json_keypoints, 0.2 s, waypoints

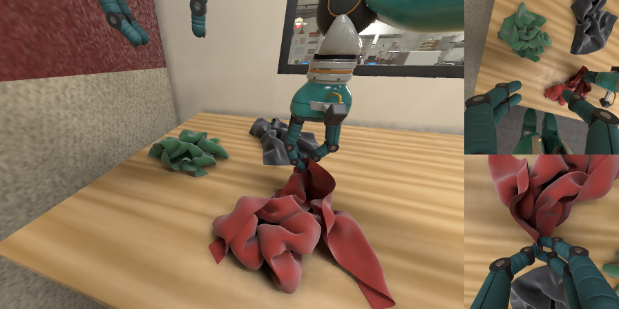R 484 -55 888, 0 0 -100, -8 100 0, 0, tips 0 -7 144, 12 5 146, -12 -3 145. L 424 167 1099, 16 -6 -99, 24 -97 10, 64, tips 0 41 146, 12 -40 147, -12 -40 147. Base. Head 14 32. Camera 195 22 1065, 82 21 -53, 24 -97 0
{"right": {"points": [484.4, -55.0, 1007.6, 485.1, -64.7, 887.5, 483.4, -44.8, 887.6], "thumb": [0.0, -7.4, 144.3], "index": [11.5, 4.7, 146.1], "middle": [-11.5, -2.9, 144.8]}, "left": {"points": [405.4, 174.1, 1217.6, 434.2, 126.1, 1103.4, 413.9, 207.4, 1095.2], "thumb": [0.0, 41.4, 145.6], "index": [11.5, -39.7, 146.8], "middle": [-11.5, -40.2, 146.7]}, "base": [0.0, 0.0, 0.000], "head": [0.245, 0.558]}

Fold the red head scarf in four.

{"right": {"points": [481.4, -72.3, 1009.6, 480.8, -82.0, 889.5, 481.9, -62.0, 889.6], "thumb": [0.0, 22.6, 124.1], "index": [11.5, -20.3, 131.1], "middle": [-11.5, -24.4, 130.4]}, "left": {"points": [405.3, 173.9, 1217.6, 434.2, 125.7, 1103.4, 413.8, 207.5, 1095.2], "thumb": [0.0, 40.9, 145.7], "index": [11.5, -39.5, 146.9], "middle": [-11.5, -39.7, 146.8]}}
